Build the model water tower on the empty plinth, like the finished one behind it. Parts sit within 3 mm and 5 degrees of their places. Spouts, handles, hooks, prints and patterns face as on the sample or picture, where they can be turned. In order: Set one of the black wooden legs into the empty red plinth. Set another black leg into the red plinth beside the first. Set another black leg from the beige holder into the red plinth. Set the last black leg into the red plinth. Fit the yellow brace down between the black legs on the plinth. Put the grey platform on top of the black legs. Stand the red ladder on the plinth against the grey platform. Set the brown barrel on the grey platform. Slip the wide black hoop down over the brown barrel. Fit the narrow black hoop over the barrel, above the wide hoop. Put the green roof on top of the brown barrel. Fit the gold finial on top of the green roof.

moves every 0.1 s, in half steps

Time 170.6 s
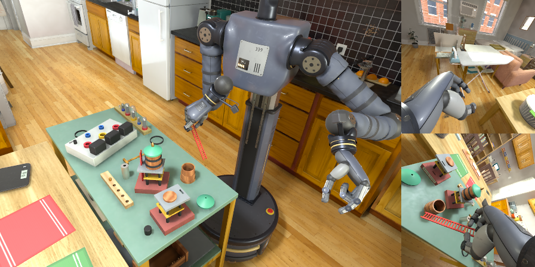C533 R500650483479594527424501435007t518531606i518562608m506545562r490542556l478542551e522652549 L587619362444568453436500577015t515474624i515432625m506456574r490460566l478460560e664612442

Re504500496
hold
R500500500
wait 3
R498496492500496502500
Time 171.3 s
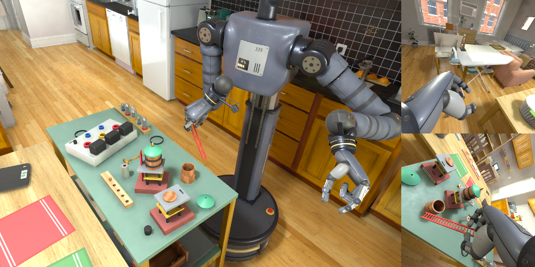C533 R500650482478594527424501435007t518531606i518562608m506545562r490542556l478542551e523652548 L587619362444568453436500577015t515474624i515432625m506456574r490460566l478460560e664612442

R497494482500490506500
R498488468501482510500
R497484454503474514500e468498468
R496478438503464518500e458496461
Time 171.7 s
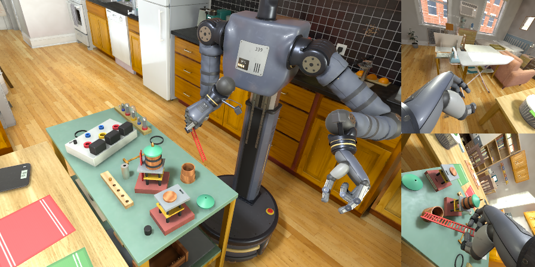C533 R499647474466591524435496424007t518531606i518562608m506545562r490542556l478542551e519652544 L587619362444568453436500577015t515474624i515432625m506456574r490460566l478460560e664612442

R492474427503456520500e454494459
R493472423503452522500e452492461
R492472425503452524500
R492474427503452524500e438486466
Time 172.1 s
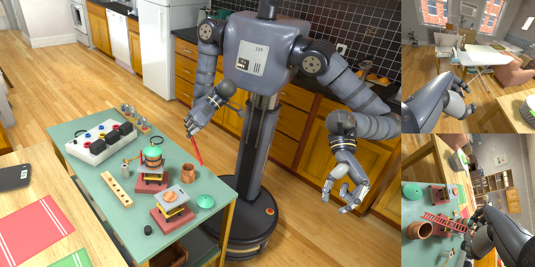C533 R497640457445583510466489406007t518531606i518562608m506545562r490542556l478542551e509650535 L587619362444568453436500577015t515474624i515432625m506456574r490460566l478460560e664612442

R492474427503450524500e430482468
R490474427503450524500e434480472
R490474427503450524500
R490474427503452524500
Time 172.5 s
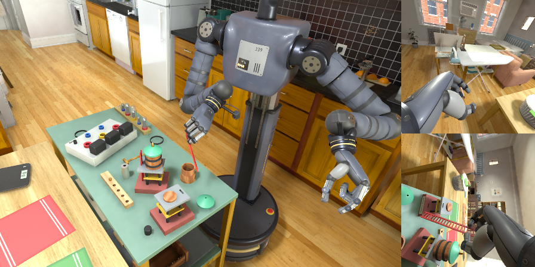C533 R494634439429570487508490401007t518531606i518562608m506545562r490542556l478542551e493645526 L587619362444568453436500577015t515474624i515432625m506456574r490460566l478460560e664612442

R490474429503452524500
R488472427503450524500
R486474425503450522500
R486476429501454520500
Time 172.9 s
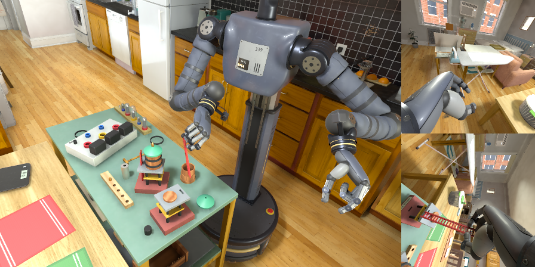C533 R492628424427559466539495408007t518531606i518562608m506545562r490542556l478542551e484640522 L587619362444568453436500577015t515474624i515432625m506456574r490460566l478460560e664612442

R488484435501458520500
R491504449501468516500
R492524465501478510500
R497532482500488504500
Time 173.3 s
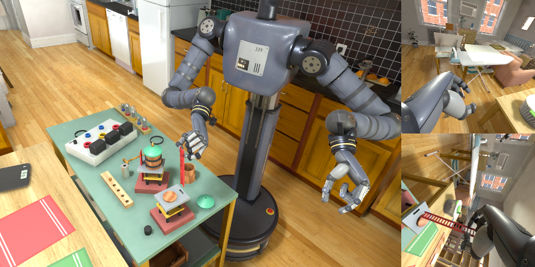C533 R491630414430552452557501418007t518531606i518562608m506545562r490542556l478542551e476634520 L587619362444568453436500577015t515474624i515432625m506456574r490460566l478460560e664612442

R498526494500494502500
R500516500500498500500
hold
hold
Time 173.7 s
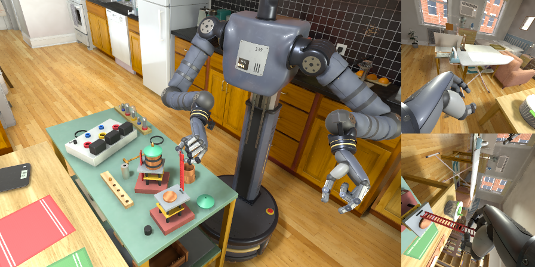C533 R491633413430552451558501419007t518531606i518562608m506545562r490542556l478542551e476635521 L587619362444568453436500577015t515474624i515432625m506456574r490460566l478460560e664612442

R500500500
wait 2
R500502500
R502506502498500502500
R502510502498500504500
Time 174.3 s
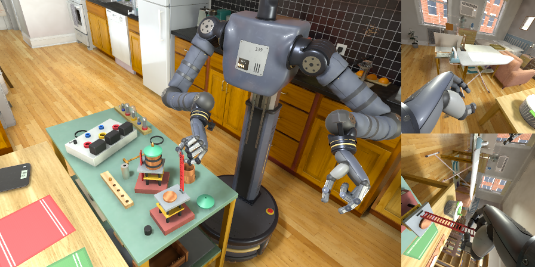C533 R491634414430551450558501419007t518531606i518562608m506545562r490542556l478542551e476635522 L587619362444568453436500577015t515474624i515432625m506456574r490460566l478460560e664612442

R502510504498500504500
R502508502
R502508502
R500506500
